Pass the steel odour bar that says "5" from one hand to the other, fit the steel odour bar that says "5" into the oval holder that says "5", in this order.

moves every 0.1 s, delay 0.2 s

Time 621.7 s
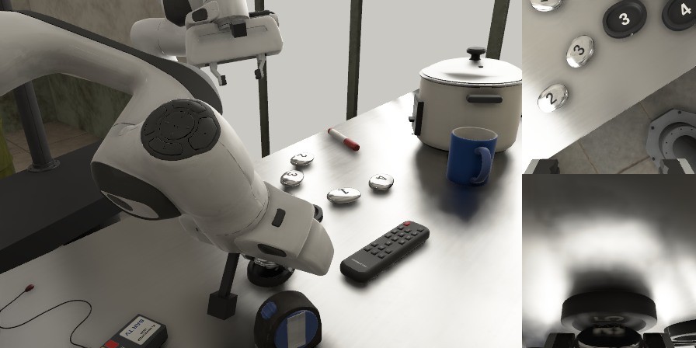C525 R500593377525584548412500547043e378510383 L489552475517590460403508476064e448463597

hold
R500498500
R499489498
R496478496
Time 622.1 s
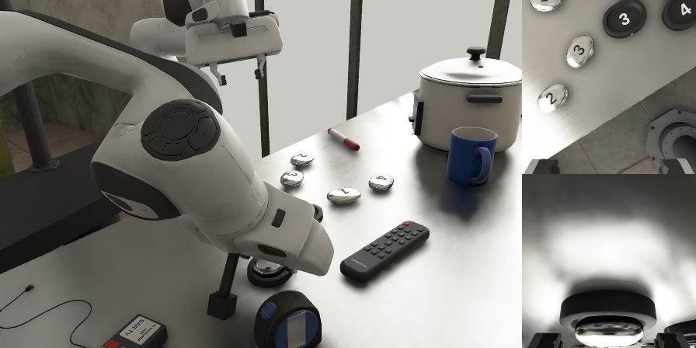C525 R500593377525584548412500548060e378510383 L489552475517590460403508476064e448463597

R490467495498500499500
R485462497495500498500e481468508
R479460499493501498500e476460514
R475462501492502498500e473459517
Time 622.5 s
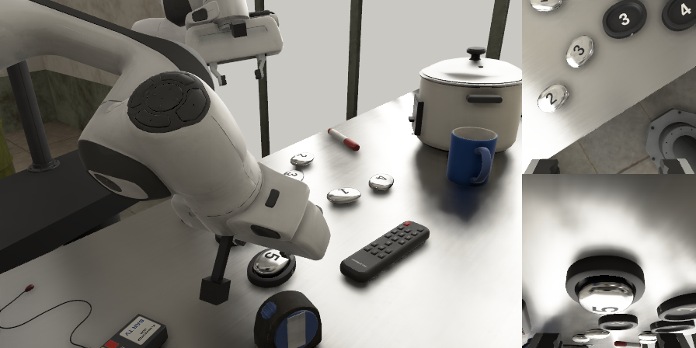C525 R497582375527585546412502548060e372501385 L489552475517590460403508476064e448463597

R474467500492502498500e473463519
R477471500493501499500
R482476501494501499500
R486481500495501499500
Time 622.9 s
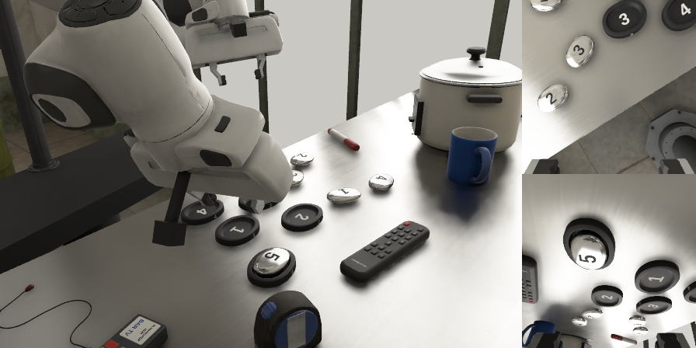C525 R487566375531589534414511549060e361484393 L489552475517590460403508476064e448463597

R492490500
hold
hold
hold
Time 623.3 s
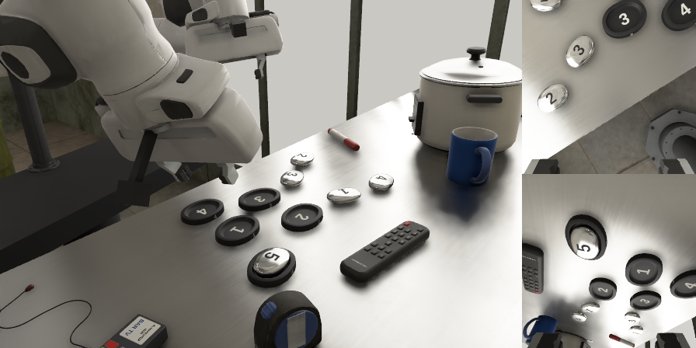C525 R481560375533590528415516550060e357480397 L489552475517590460403508476064e448463597

hold
hold
hold
hold
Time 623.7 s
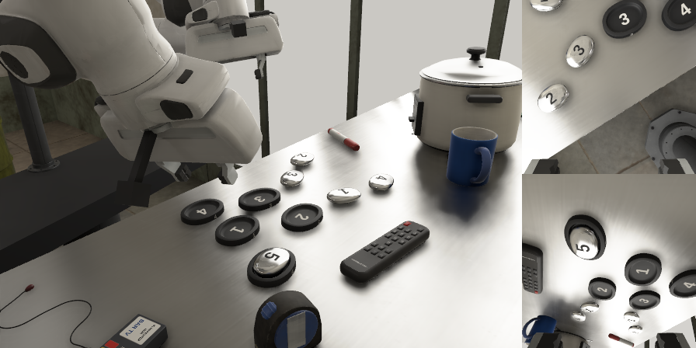C525 R482560375533590529415515550060e357480396 L489552475517590460403508476064e448463597

hold
hold
hold
hold
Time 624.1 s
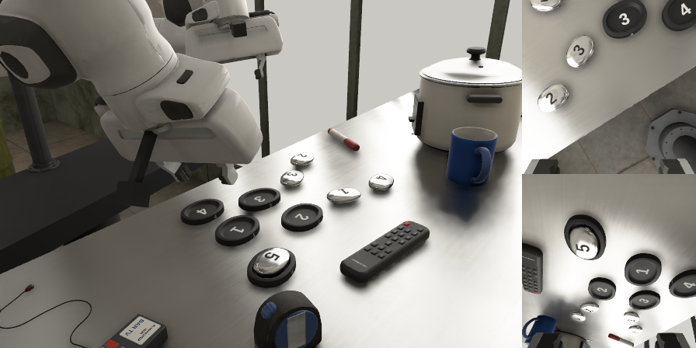C525 R482560375533590529414515550060e357480396 L489552475517590460403508476064e448463597

done
